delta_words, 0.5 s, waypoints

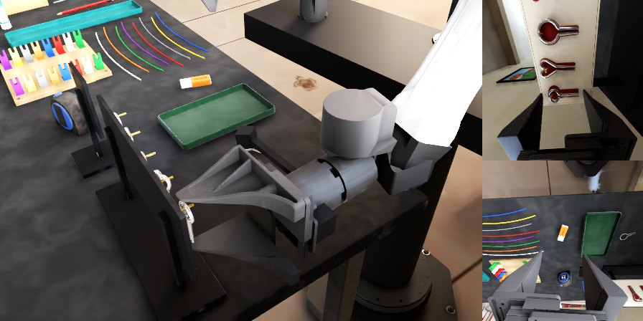R -81 288 796, -18 98 -11, 42 -3 -91, 75. L -67 335 301, -83 2 -56, 0 100 2, 75. Camera 453, -4 65 76, 100 5 0

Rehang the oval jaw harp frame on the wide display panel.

R left 1 up 1 tipaway 0 L right 34 up 6 away 22 tipaway 0
